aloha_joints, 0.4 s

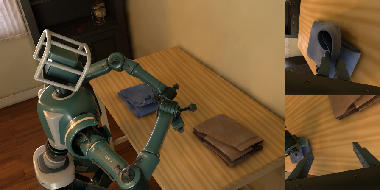R joints 117 81 -96 119 -69 70 46, 422 -266 967, 37 46 -81, 0 -87 -50, 90. L joints 110 -17 -129 61 -72 112 63, 478 54 865, 1 79 -61, 3 -61 -79, 12. Torso joints 244. Base. Camera -60 -1142 1834, 30 76 -58, 90 -43 -10
[1.920, -0.298, -2.255, 1.058, -1.262, 1.946, 1.101, 0.11, 2.045, 1.410, -1.680, 2.080, -1.204, 1.223, 0.798, 0.82, 0.244, 0.000, 0.000, 0.000]

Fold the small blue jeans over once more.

[1.919, -0.306, -2.256, 1.055, -1.263, 1.950, 1.109, 0.24, 2.045, 1.410, -1.680, 2.079, -1.203, 1.224, 0.798, 0.82, 0.244, 0.000, 0.000, 0.000]
